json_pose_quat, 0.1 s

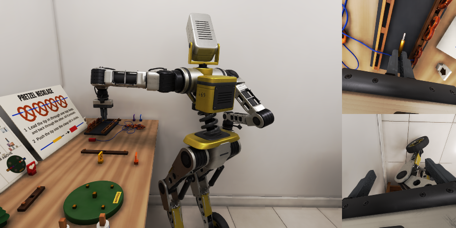R 80 -302 661, 0 -2 -100, -96 30 0, 110. L 488 403 838, 0 0 -100, 51 86 0, 6. Base. Camera -709 678 1208, 80 -53 -27, -54 -84 4
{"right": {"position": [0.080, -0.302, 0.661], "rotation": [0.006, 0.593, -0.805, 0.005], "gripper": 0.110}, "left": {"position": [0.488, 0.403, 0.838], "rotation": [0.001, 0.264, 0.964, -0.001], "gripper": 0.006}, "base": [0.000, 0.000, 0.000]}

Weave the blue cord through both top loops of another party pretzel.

{"right": {"position": [0.080, -0.303, 0.661]}, "left": {"position": [0.484, 0.398, 0.838], "rotation": [0.000, 0.463, 0.886, 0.001], "gripper": 0.000}}
